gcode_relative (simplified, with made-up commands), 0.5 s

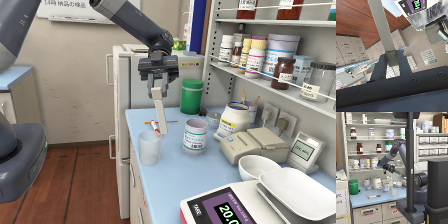R 485 -21 254, -22 -85 -48, 93 -33 17, 25. Camera 355 -556 425, 27 89 -38, 96 -26 6

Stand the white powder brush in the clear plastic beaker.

G91 G1 X-2.1 Y53.4 Z-7.7 A-9.0 B12.2 C10.2 S0.4
